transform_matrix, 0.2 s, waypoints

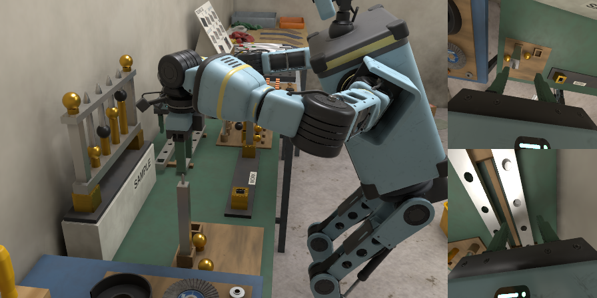R 680 -165 73, 0 -1 -100, 100 1 0, 58. L 475 448 278, 0 0 -100, 0 -100 0, 53. Base. Camera 264 1279 718, 13 -89 -44, -99 -15 0
right matrix: -0.010 1.000 0.003 0.680 1.000 0.010 -0.008 -0.165 -0.008 0.003 -1.000 0.073; gripper: 0.058
left matrix: 1.000 0.002 -0.001 0.475 0.002 -1.000 -0.001 0.448 -0.001 0.001 -1.000 0.278; gripper: 0.053
base: 0.000 0.000 0.000

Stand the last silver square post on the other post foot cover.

right matrix: -0.010 1.000 0.003 0.680 1.000 0.010 -0.008 -0.166 -0.008 0.003 -1.000 0.073
left matrix: 1.000 0.003 0.002 0.479 0.003 -1.000 0.005 0.467 0.002 -0.005 -1.000 0.261; gripper: 0.051
